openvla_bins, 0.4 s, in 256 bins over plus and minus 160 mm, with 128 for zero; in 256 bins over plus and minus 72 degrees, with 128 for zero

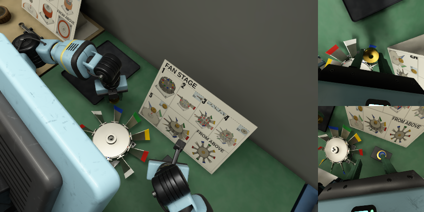R 21 182 737, -3 0 100, 99 13 3, 56. L -181 -31 924, -8 44 89, 97 -18 18, 41. Base. Camera 1828, 9 -45 -89

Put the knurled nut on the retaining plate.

128 128 128 128 128 128 129 122 194 95 128 128 128 71 128 128 128
